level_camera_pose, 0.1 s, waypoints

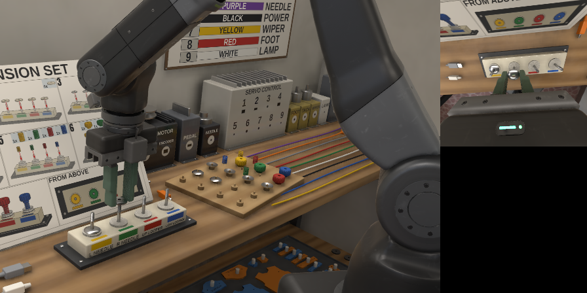R -124 405 811, 0 100 0, 68 0 73, 26. Base. Camera 492, 4 34 94, 99 -11 0
R469601453500600500568500573026 B500500500

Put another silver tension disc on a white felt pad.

R469603453500600500568500573014 B501500500
